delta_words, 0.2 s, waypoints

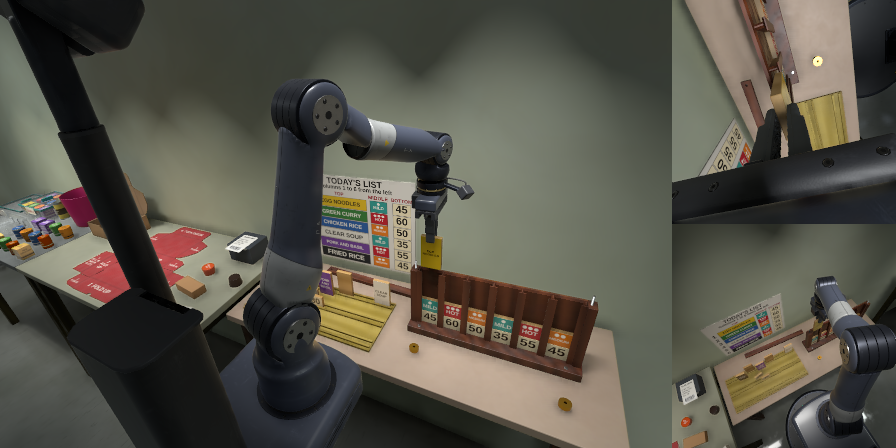R 190 455 759, 1 100 -1, -49 0 -87, 10. Base. Camera 764, -5 46 89, 99 11 0

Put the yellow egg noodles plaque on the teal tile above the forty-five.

R right 3 down 2 away 7 tipaway 0 close 9 B500500500
